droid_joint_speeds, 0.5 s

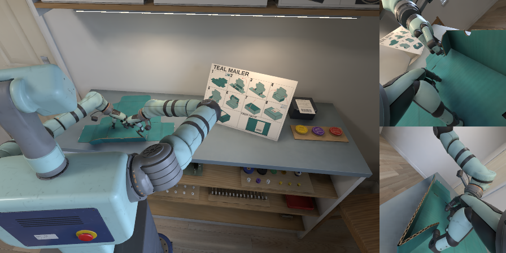R joints 75 52 -85 96 113 -31 -24, 487 -49 50, 5 17 -98, 25 95 17, 31, tips 13 9 91, 13 70 91, 5 37 62. L joints 62 19 -43 54 107 -83 -37, 554 20 11, 0 -1 -100, 1 100 -1, 62, tips 13 12 102, 13 -88 104, 5 -37 63. Torso joints 278. Base. Camera -272 -305 820, 71 -3 -71, -5 -100 -1

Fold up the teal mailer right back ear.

[0.34, 0.27, -0.39, 0.21, -0.97, 0.34, 1.39, 0.61, 0.000, 0.000, 0.000, 0.000, 0.000, 0.000, 0.000, 0.000, 0.000, 0.00, -0.01, 0.00, -0.01, 0.00, 0.00, -0.01, 0.41, 0.000, 0.000, 0.000, 0.000, 0.000, 0.000, 0.000, 0.000, 0.000, 0.002, 0.000, 0.000, 0.000]
